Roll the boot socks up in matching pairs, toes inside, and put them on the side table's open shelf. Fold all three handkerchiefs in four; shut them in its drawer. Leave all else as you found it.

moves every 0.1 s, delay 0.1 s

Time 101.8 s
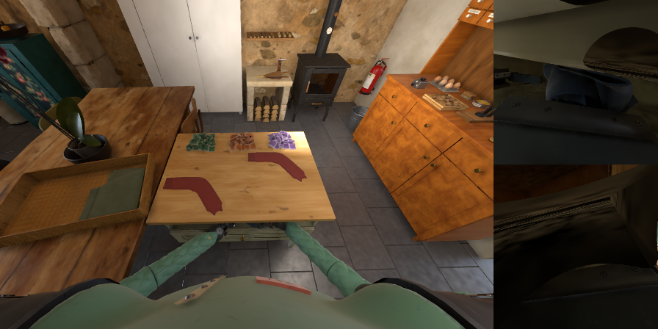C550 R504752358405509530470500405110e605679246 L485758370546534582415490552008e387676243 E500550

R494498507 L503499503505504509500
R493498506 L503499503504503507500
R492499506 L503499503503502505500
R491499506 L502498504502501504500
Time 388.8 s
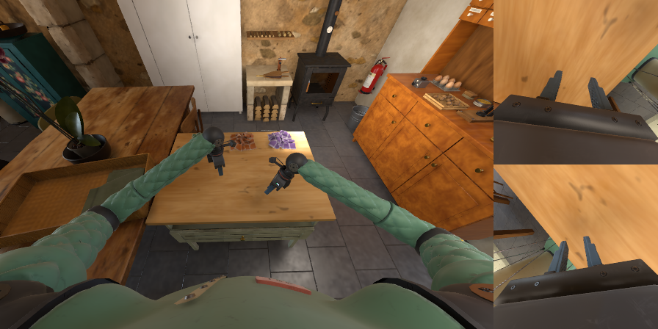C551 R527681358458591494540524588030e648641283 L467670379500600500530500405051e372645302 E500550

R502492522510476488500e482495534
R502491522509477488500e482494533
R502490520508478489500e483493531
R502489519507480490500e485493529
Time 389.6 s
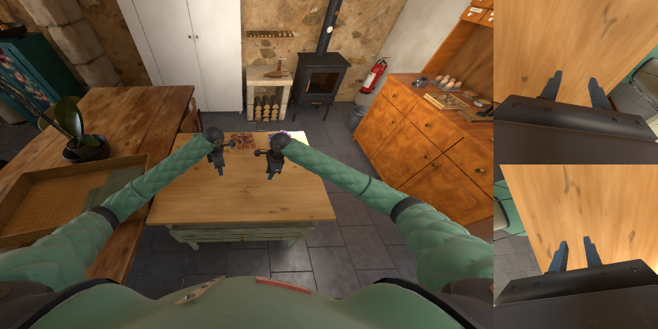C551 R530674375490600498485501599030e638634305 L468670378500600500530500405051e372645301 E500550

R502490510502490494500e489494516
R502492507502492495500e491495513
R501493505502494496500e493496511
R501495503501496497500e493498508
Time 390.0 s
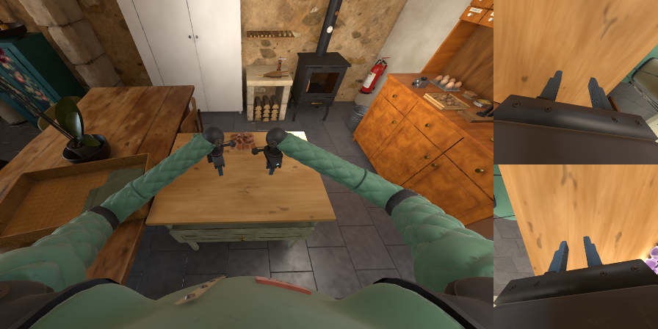C551 R530671378498600499472500596030e636632310 L468670378500600500530500405051e372645301 E500550

hold
R500498500
R500499499500499500500
hold
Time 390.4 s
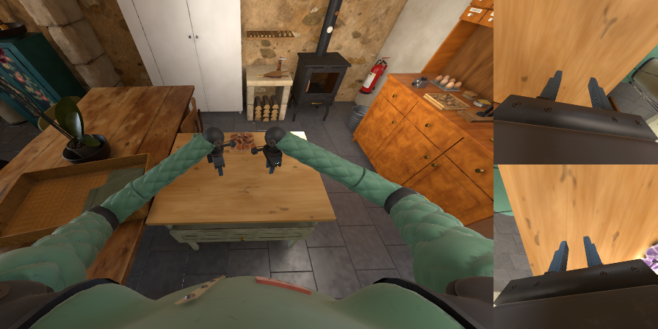C551 R531670379500600500470500595030e635632310 L468670378500600500530500405051e372645301 E500550

hold
B501500500
B504500500
B510500501
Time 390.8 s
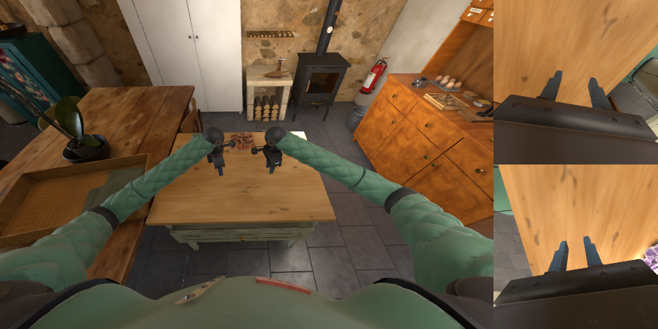C551 R531670379500600500470500595030e635632311 L468670378500600500530500405051e372645301 E500550

B517500501
B522500502
L500500501 B526500502
B530501502
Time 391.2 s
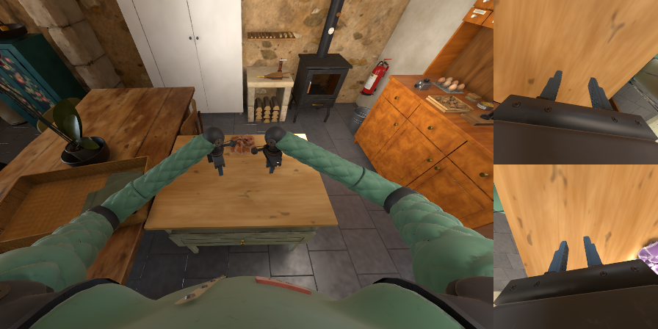C550 R531671380500600500470500595030e635632310 L468670379500600500530500405051e373645301 E500550

B530501502
B528500502
B526500502
B523500502
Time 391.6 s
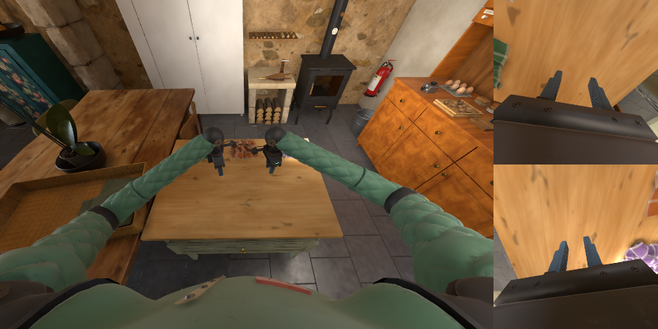C551 R531671379500600499470500595030e635632310 L468670378500600500530500405051e372645301 E500550

B518500502
B511500501
hold
hold
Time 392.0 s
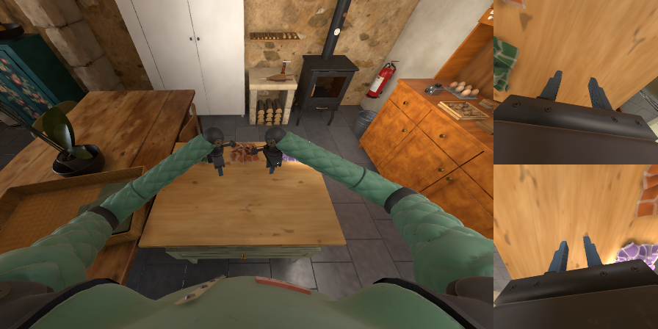C551 R531671378500600499470500595030e635632309 L468670377500600500530500405051e372645300 E500550

hold
hold
hold
hold
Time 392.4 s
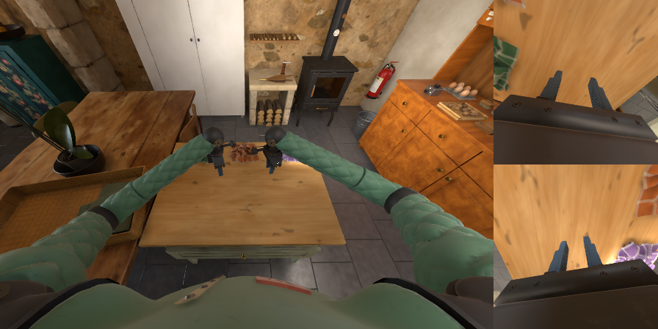C551 R531670379500600500470500595030e635632311 L468670378500600500530500405051e372645302 E500550

hold
hold
hold
R499500502 L501500502e502496507
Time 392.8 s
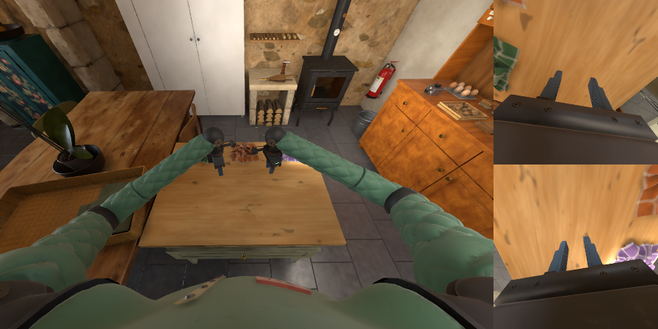C551 R531671379500600500470500595030e635632310 L468670378500600500530500405051e372645301 E500550

R497502508 L502502507500500500496e501491512
R495506517 L504506515e502486519
R493509524 L506509523500500500493e504484523
R491511530500501500500 L508511529e512489523
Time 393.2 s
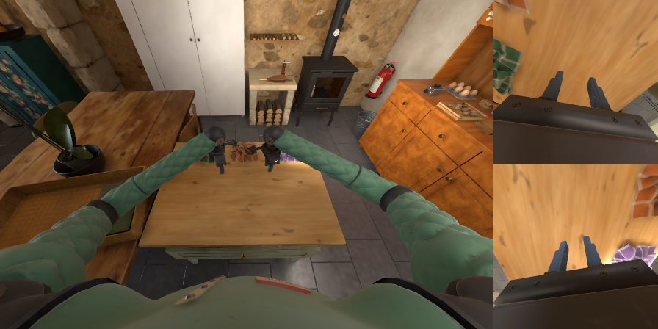C551 R529673385500600499470500595030e633632313 L469672384499600499530500405043e372642306 E500550

R490511534 L510512531500501499496
R489512535501501500500 L511512532
R489512535 L510513532501501500497
R490512535 L510513532
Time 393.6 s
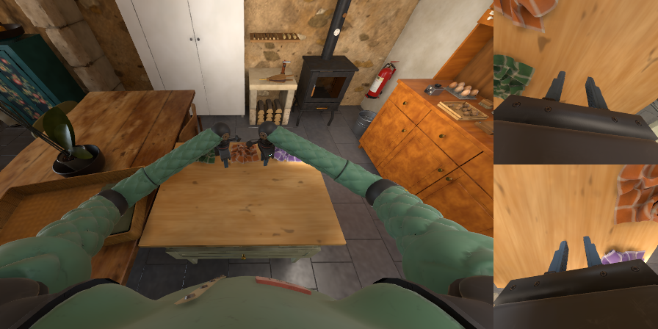C551 R524680401500600499471501596030e621632320 L474679399500600499529499404037e380639315 E500550

R490512536501501500500 L510513533501500500497
R490514535 L510514533501500500500
R491516535 L508515533
R493517533 L506518531501501500500
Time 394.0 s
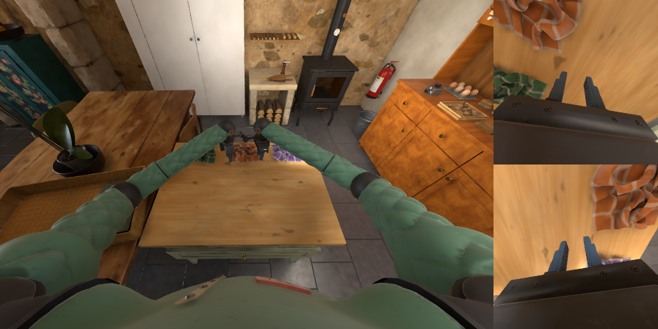C551 R520687417500600499472501596030e610631327 L478686413500600499528499404034e390638322 E500550

R494519531 L506519529501501500497
R497520527 L503520526
R499518522 L502519521
R500513514 L500513514
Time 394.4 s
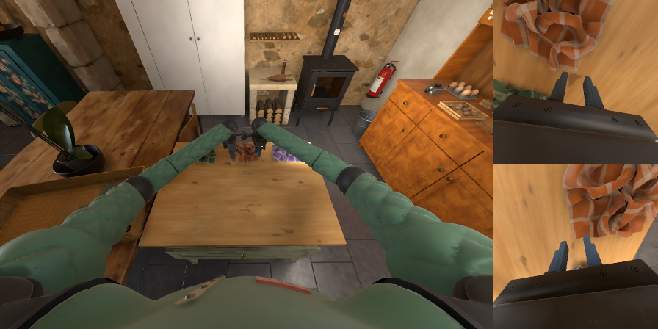C551 R519695429500600499472501596030e600631332 L479696425500600499527500404031e399637326 E500550

R500508508 L500507508
L500502503
hold
hold
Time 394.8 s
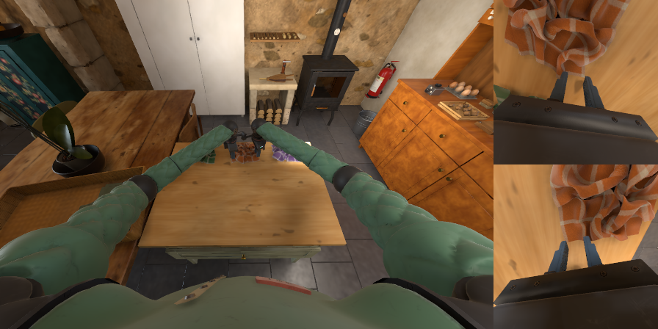C551 R518698431500600500472500596030e598631332 L480698427500600500527500404031e401637327 E500550

R501499499
hold
hold
hold
L501498499
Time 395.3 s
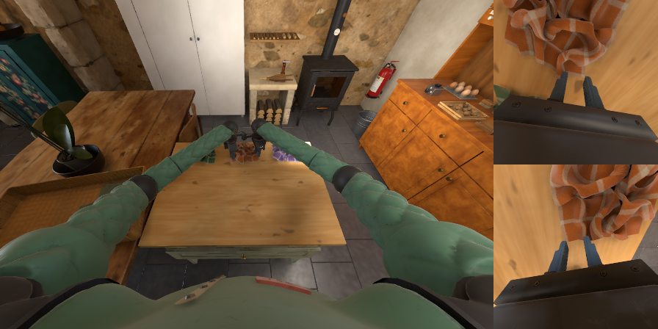C551 R519698431500600500472500596030e598631332 L480698427500600500527500404031e401637327 E500550

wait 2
L500498499
hold
R500499499
R500500499 L500500499
R500502498 L500502499500500500497
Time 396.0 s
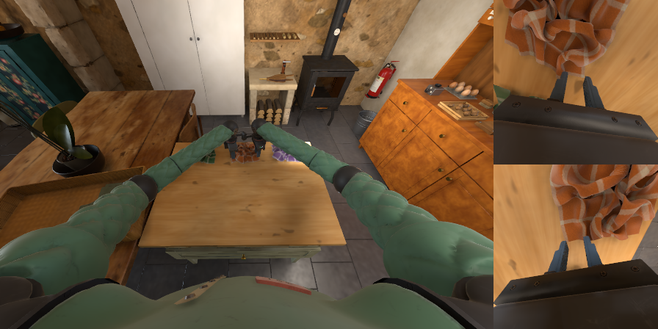C551 R519698431500600500472500596030e598631332 L480698427500600500527500404031e401637327 E500550

R500504497 L500504499
R501506496500500500497 L500506499
R501507496 L500508499
R501507496 L500508499
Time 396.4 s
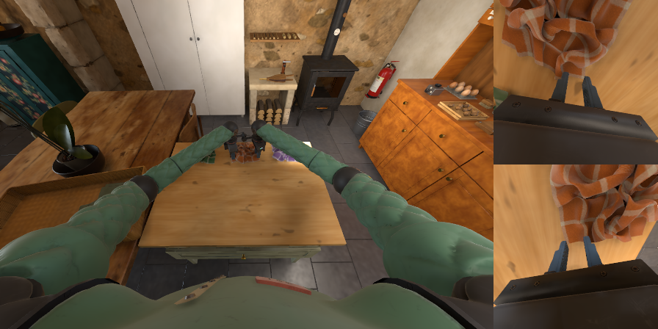C551 R519701430500600500472500596027e598632332 L480700427500600500527500404028e402637327 E500550

R500507497 L500507499
R500505498 L500505499
R500503498 L500503498
R501500498
